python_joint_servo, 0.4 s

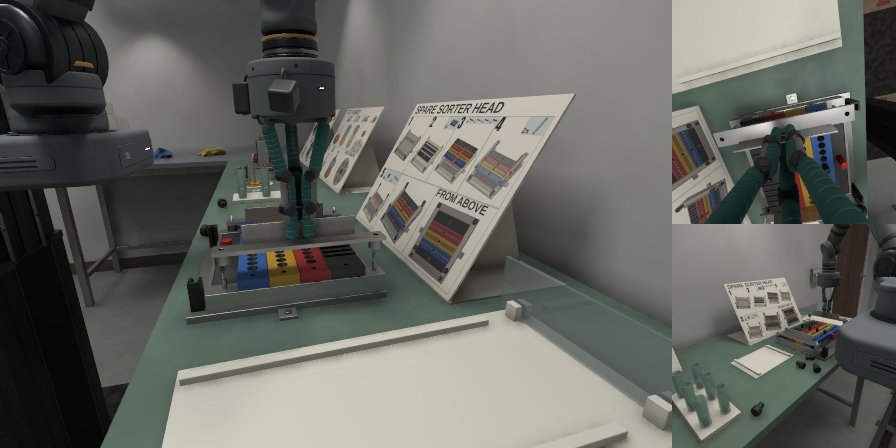R joints 66 -41 28 116 -12 42 -156, 426 -285 106, 0 -1 -100, -86 -50 0, 8. Torso joints 802. Base. Camera 373 -729 248, 21 93 -30, 97 -23 -2
arm.servo_j([1.152, -0.718, 0.485, 2.016, -0.201, 0.741, -2.717])
arm.gripper.move(0.008)
torso.move(0.802)
base.move(0.000, 0.000, 0.000)

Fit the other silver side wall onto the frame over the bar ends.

arm.servo_j([1.157, -0.723, 0.501, 2.030, -0.188, 0.704, -2.706])
arm.gripper.move(0.000)
